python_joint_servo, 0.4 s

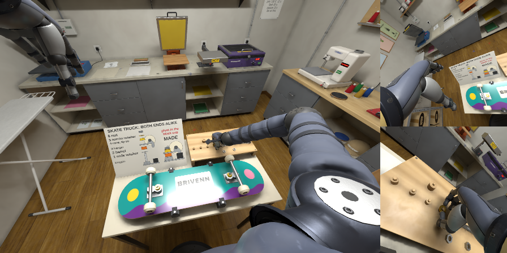R joints 69 59 -120 81 16 -30 103, 541 -437 916, 4 -2 -100, 95 -30 4, 9, tips 18 29 106, 18 62 108, 7 43 72, -10 40 64, -21 39 58. L joints 129 26 -83 101 93 -97 75, 468 48 1504, 0 0 -100, -100 0 0, 96, tips 15 12 123, 21 -106 124, 4 -106 125, -13 -107 122, -28 -104 102. Torso joints 915. Base. Camera 123 -38 1630, 64 -33 -70, -46 -89 0
right.servo_j([1.210, 1.024, -2.092, 1.421, 0.281, -0.516, 1.800])
right.gripper.move(0.009)
right.move_thumb(0.018, 0.029, 0.106)
right.move_index(0.018, 0.062, 0.108)
right.move_middle(0.007, 0.043, 0.072)
right.move_ring(-0.010, 0.040, 0.064)
right.move_little(-0.021, 0.039, 0.058)
left.servo_j([2.243, 0.462, -1.450, 1.758, 1.620, -1.697, 1.301])
left.gripper.move(0.096)
left.move_thumb(0.015, 0.012, 0.123)
left.move_index(0.021, -0.106, 0.124)
left.move_middle(0.004, -0.106, 0.125)
left.move_ring(-0.013, -0.107, 0.122)
left.move_little(-0.028, -0.104, 0.102)
torso.move(0.915)
base.move(0.000, 0.000, 0.000)

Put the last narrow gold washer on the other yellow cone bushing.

right.servo_j([1.230, 1.036, -2.096, 1.442, 0.300, -0.525, 1.779])
right.gripper.move(0.000)
right.move_thumb(0.017, 0.035, 0.105)
right.move_index(0.019, 0.055, 0.105)
right.move_middle(0.007, 0.043, 0.067)
right.move_ring(-0.010, 0.040, 0.059)
right.move_little(-0.021, 0.039, 0.054)
